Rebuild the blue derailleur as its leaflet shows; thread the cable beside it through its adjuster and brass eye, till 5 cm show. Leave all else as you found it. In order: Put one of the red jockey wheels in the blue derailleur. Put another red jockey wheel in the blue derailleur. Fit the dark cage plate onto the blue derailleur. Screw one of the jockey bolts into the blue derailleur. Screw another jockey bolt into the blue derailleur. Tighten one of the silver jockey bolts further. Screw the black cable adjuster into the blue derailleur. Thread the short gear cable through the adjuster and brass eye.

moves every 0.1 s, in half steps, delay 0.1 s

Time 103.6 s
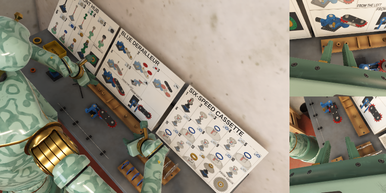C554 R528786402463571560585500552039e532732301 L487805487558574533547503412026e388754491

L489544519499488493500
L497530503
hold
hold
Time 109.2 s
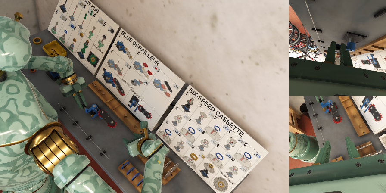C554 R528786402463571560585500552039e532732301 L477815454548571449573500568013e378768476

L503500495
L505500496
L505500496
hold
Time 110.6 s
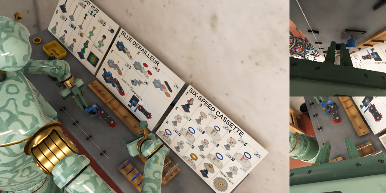C554 R528786402463571560585500552039e532732301 L478816453556571456572485568013e375771471

L503500497524502476500
L503500497516502485500
hold
hold
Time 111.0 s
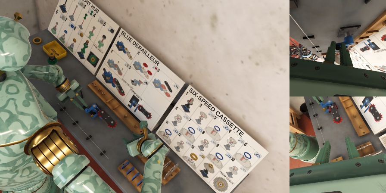C554 R528786402463571560585500552039e532732301 L478815453568566468567461563013e369772467

L502500496500502500510
L502500496500502500508
hold
hold
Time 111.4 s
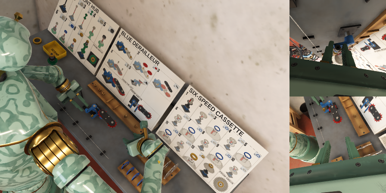C554 R529786402463571560585500552039e532732301 L479815453568566468567460562021e369772467

hold
hold
L500500500501498502500
L499500498508496522500
L499498498514492543500e552510504
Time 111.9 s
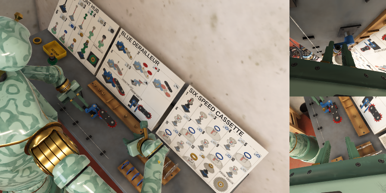C554 R528786402463571560585500552039e532732301 L478816452567568469568461562021e369772466

L500496500520488553500
L498496501519486556500
L498496501519488556500
L497496500519488556500
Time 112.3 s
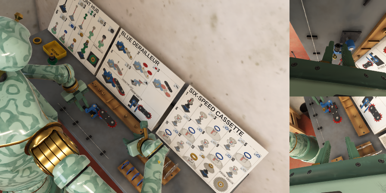C554 R529786402463571560585500552039e532732301 L478815452539591484574480564021e383774468

L497496500519488556500
L497494500520490553500
L500494500512494534500
L500496500506498513500
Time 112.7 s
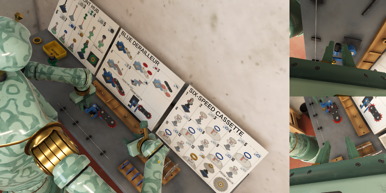C554 R529786402463571560585500552039e532732301 L478815452503600499573499568021e404771469

hold
hold
L505502503
L508504507
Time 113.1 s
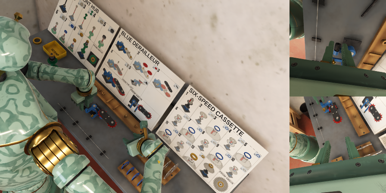C554 R528786402463571560585500552039e532732301 L478815453500600500573500569021e408771469

L505510506
L503518503
L501522504
L501522504
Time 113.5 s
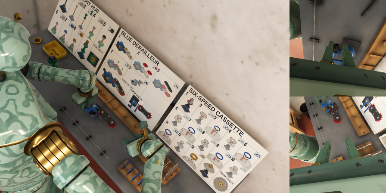C554 R528786402463571560585500552039e532732301 L479817453500600499573501568022e408771468

L501522504
L501522504
L501522504e497506487
L500522503
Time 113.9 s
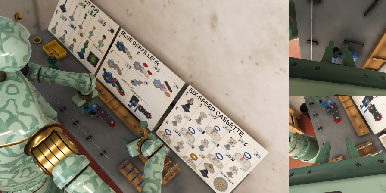C554 R528786402463571560585500552039e532732301 L479822453500600499573501568022e408772467

L491514495
L483504488
L486492488
L493482495
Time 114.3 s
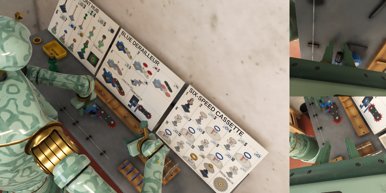C554 R529786402463571560585500552039e532732301 L477824452500600500573500569022e406773465

L496478495
L496476495
L496478495
L495478497
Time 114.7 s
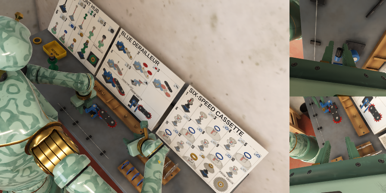C554 R529786402463571560585500552039e532732301 L477820452500600500573500569022e406772466

L495476497
L497478497
L504486505
L512496511
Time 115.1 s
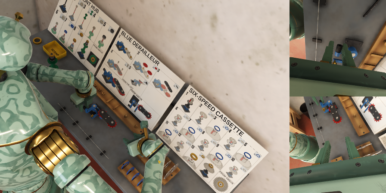C554 R529786402463571560585500552039e532732301 L477815452500600500573500569021e407771467

L512506511
L507516505
L503520503
L503522503
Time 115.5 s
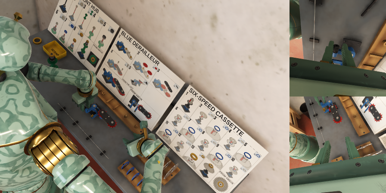C554 R528786402463571560585500552039e532732301 L478817453500600499573501569022e408771467

L501522504
L500522503
L501522504
L500520503
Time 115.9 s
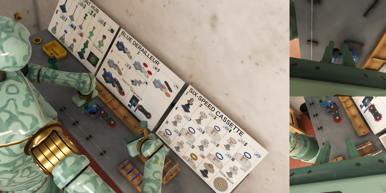C554 R528786402463571560585500552039e532732301 L479821453500600499573500568022e407772466

L491514495
L484504487
L487492487
L493482495
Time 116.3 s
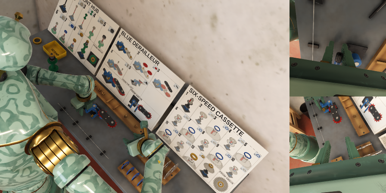C554 R529786402463571560585500552039e532732301 L477824452500600500573500569022e406773465

L496478495
L496476495
L496476495e502502499
L495478497
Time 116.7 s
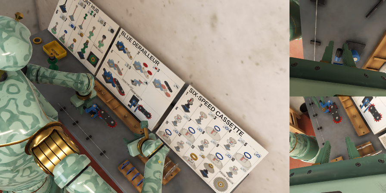C554 R529786402463571560585500552039e532732301 L477820452500600500573500569022e406772466

L496478495
L497478497
L505482503
L513490510
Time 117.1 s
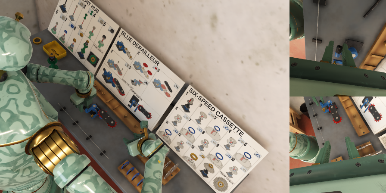C554 R529786403463571560585500552039e532732301 L477816452500600500573500569022e406772466

L512504511
L505518506
L500522503
L501524504
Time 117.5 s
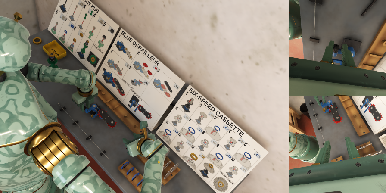C554 R528786402463571560585500552039e532732301 L478817453500600499573501569022e408771467

L503524503
L501526502
L501528502
L500522503
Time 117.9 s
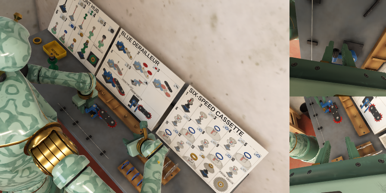C554 R528786402463571560585500552039e532732301 L478822453500600500573501568022e407772466

L492514493
L484506487
L487494487
L493482495
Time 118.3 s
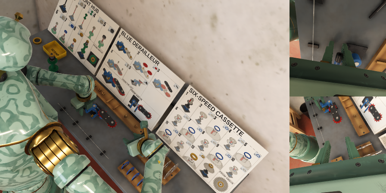C554 R529786402463571560585500552039e532732301 L477824452500600500573500569022e406773465

L496476495
L496474495
L498472494
L498472494500500500500
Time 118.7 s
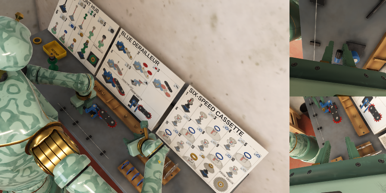C554 R529786403463571560585500552039e532732301 L477821452500600500573500569022e406773466

L498470494e503498500
L496470495e503498500
L500468497
L503470500
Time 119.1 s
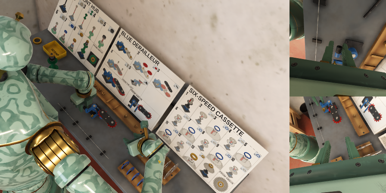C554 R529786403463571560585500552039e532732301 L477816452500600500572500569022e406772466

L503482500
hold
hold
hold
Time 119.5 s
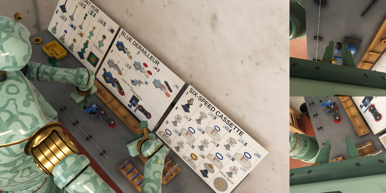C554 R528786402463571560585500552039e532732301 L477813452500600500573500569021e408771467

L498484501
L500472497499494498500
L506476488494468499500
L512484477488440502500
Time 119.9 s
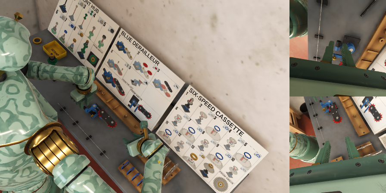C554 R528786402463571560585500552039e532732301 L477810452500600500571500570021e408770468

L517488471484428503500e514502489
L516490469483424501500e510506484
L516492469483424504500e506506485
L515492470483424504500e504506486
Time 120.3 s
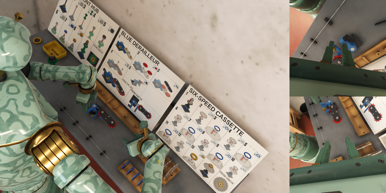C554 R529786402463571560585500552039e532732301 L480807446501599489530510595021e411771466

L516492469481424505500e500508484
L513494469481424505500e499510483
L513496469481426508500e497512480
L513498469479426509500e494514477
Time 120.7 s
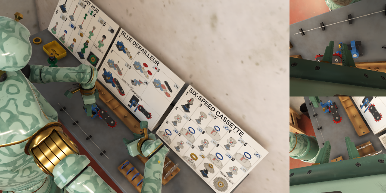C554 R529786402463571560585500552039e532732301 L484806439507597476468525591021e411772463

L512498467478426510500e492514473
L512500467478426510500e487516472
L511502466476428512500e484518467
L509504467473430511500e481518464
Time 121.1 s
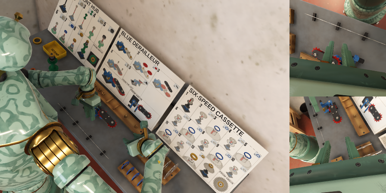C554 R529786402463571560585500552039e532732301 L487805432515593466424533556021e410775458

L508506468472430513500e479520461
L508508468470430514500e476520455
L508510465470430514500
L507512464467432514500
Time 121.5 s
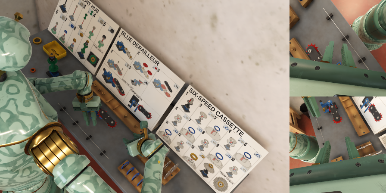C554 R528786402463571560585500552039e532732301 L489807425526587457405530503021e406779449

L504516463464434513500
L504518466463434514500
L504516466461434516500
L503516469464440513500e469506430
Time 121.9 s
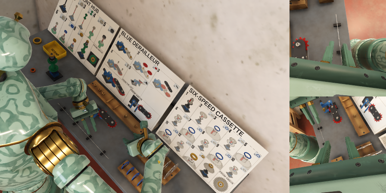C554 R528786402463571560585500552039e532732301 L490810418540578451414512450021e399783437

L501510482479464509500
L499504493494486502500
L500500500500498500500
hold
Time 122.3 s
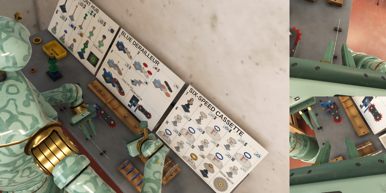C554 R529786402463571560585500552039e532732301 L491812415547573451428500431021e395783428

L500498500
L500500497
L510514490
L519530482e511500501
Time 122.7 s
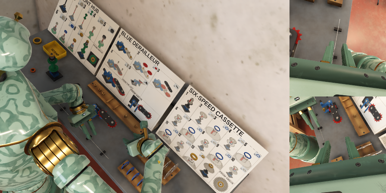C554 R528786402463571560585500552039e532732301 L491812414547573451428500431021e395783428

L525540477e513500510
L525544477500500497500e514498512
L519540482e511498514
L510530490e506500511
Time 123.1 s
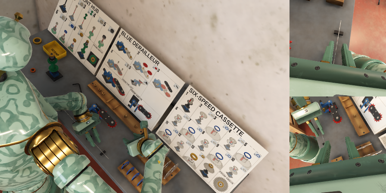C554 R529786402463571560585500552039e532732301 L496821410547573450427500431021e398783429

L505516496
L502504499
hold
L498500501500500500479
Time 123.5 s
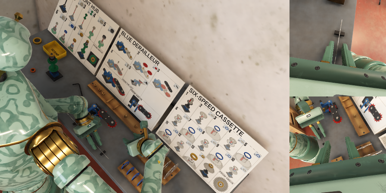C554 R529786402463571560585500552039e532732301 L497824409547573450427501431021e399783430

hold
hold
hold
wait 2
L500484500
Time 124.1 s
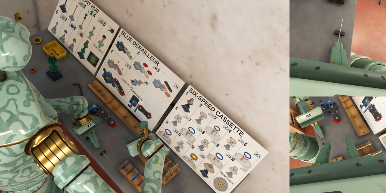C554 R529786402463571560585500552039e532732301 L497824409547573450427501431000e399783430

L500466500
L500440500
L498422504
L489412519
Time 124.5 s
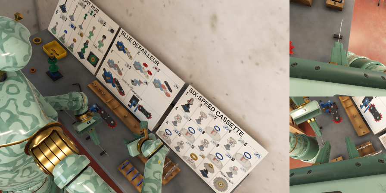C554 R529786402463571560585500552039e532732301 L497817409547573450427500431000e399783430

L479416540
L463440563500500500500
L453466582
L446484592
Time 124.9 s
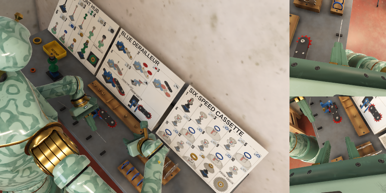C554 R529786402463571560585500552039e532732301 L491800419548573451428501431000e398783436

L446494595498500501500
L444498594e450490553
L444500594e451488547
L444500594500500500500e450484550
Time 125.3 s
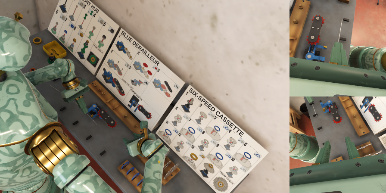C554 R529786402463571560585500552039e532732301 L480799439548573451428500431000e388782449

L443500595e450480550
L444504594e454480545
L446514589e459480535
L456536574e473490514
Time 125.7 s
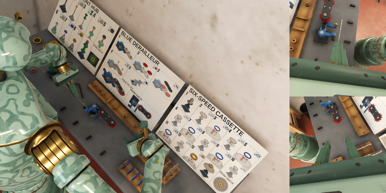C554 R528786402463571560585500552039e532732301 L469799457548573451428501431000e378778459

L467558552
L483562527
L493552508
L499532498
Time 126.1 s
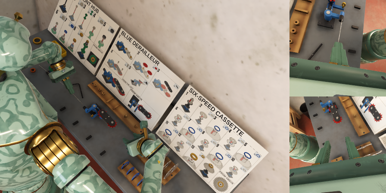C554 R528786402463571560585500552039e532732301 L462811469547573451428500431000e374777459

L500512497500498500500
hold
hold
L500498500
hold
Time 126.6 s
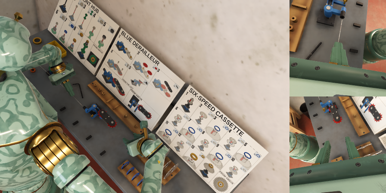C554 R529786402463571560585500552039e532732301 L462814468548573451428500430000e374778458

L500498500
hold
L500498500
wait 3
L504500499500502500500
L507500499499502498500
L507500497
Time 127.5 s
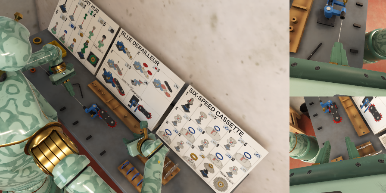C554 R528786402463571560585500552039e532732301 L463813468548573451428500431000e375778458

L505500493
L505498493
L507498492
L510500490e511506491
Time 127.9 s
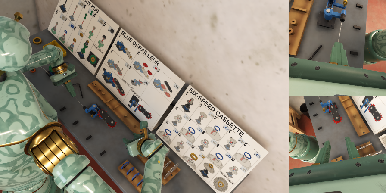C554 R528786402463571560585500552039e532732301 L465813467548572450428500431000e376778458

L511500488e512506490
hold
hold
hold
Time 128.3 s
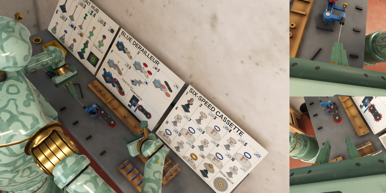C554 R528786402463571560585500552039e532732301 L466813466548572450428500431000e378779456

hold
hold
L499500498
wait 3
L508500491
L515500480
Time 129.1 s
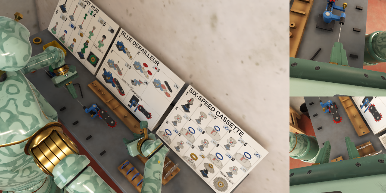C554 R528786402463571560585500552039e532732301 L466813466548572450428501431000e377779456

L520500477
L521500478
L521500478
L521500478
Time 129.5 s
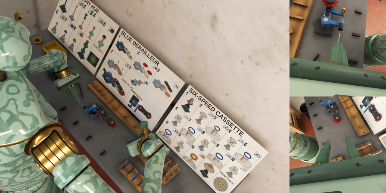C554 R528786402463571560585500552039e532732301 L470814461548572450428500431000e380780455

L521498478
L518498481e517506486
L515498483
L510500487
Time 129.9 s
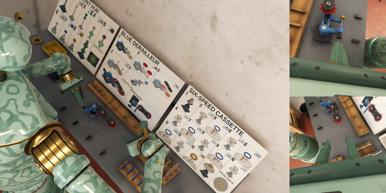C554 R528786402463571560585500552039e532732301 L474814457548572450428500431000e383781452

L505500493
hold
hold
L500498500500500500515
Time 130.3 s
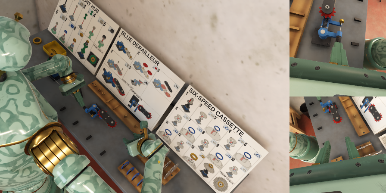C554 R528786402463571560585500552039e532732301 L476814455548572450428501431000e384781451

hold
hold
hold
L490506510
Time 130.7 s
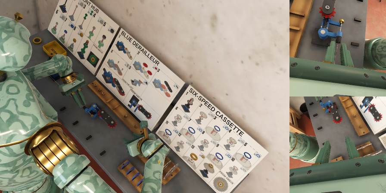C554 R529786402463571560585500552039e532732301 L476814455548572450428501431015e384781451

L473514530
L459518541
L457516545
L469510532e483494508
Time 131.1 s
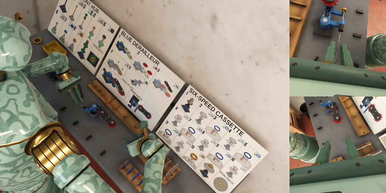C554 R528786402463571560585500552039e532732301 L470816461548572450428500431015e381780453

L486504514e496498501
hold
hold
L500500500500500500485
